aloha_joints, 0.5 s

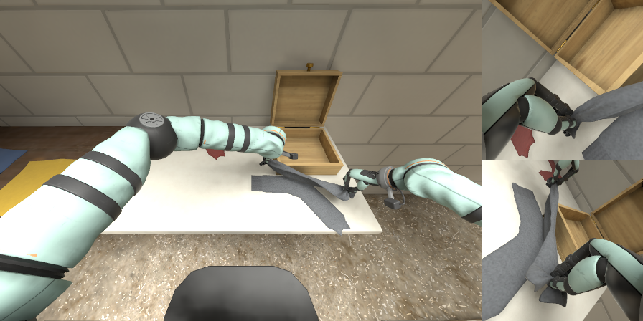R joints 0 81 -9 118 92 -54 12, 398 -367 945, 0 0 -100, 86 51 0, 0, tips 13 31 105, 18 42 105, 4 40 105. L joints 95 12 -94 71 77 -75 111, 537 -104 944, 0 0 -100, -100 6 0, 0, tips 14 -31 105, 18 -42 106, 5 -40 105. Torso joints 300. Base. Head 0 45. Camera 110 -3 1426, 65 0 -76, 0 -100 0
[1.652, 0.204, -1.649, 1.238, 1.337, -1.301, 1.935, 0.00, 0.014, -0.031, 0.105, 0.018, -0.042, 0.106, 0.005, -0.040, 0.105, 0.006, 1.415, -0.156, 2.054, 1.599, -0.938, 0.204, 0.00, 0.013, 0.031, 0.105, 0.018, 0.042, 0.105, 0.004, 0.040, 0.105, 0.300, 0.000, 0.000, 0.000, -0.001, 0.786]

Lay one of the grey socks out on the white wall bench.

[1.562, 0.250, -1.726, 1.425, 1.190, -1.331, 2.137, 0.00, 0.017, -0.065, 0.087, 0.015, -0.021, 0.094, 0.004, -0.031, 0.099, -0.133, 1.307, -0.199, 2.148, 1.323, -0.867, 0.284, 0.00, 0.017, 0.064, 0.088, 0.015, 0.020, 0.093, 0.004, 0.029, 0.099, 0.300, 0.000, 0.000, 0.000, 0.000, 0.785]
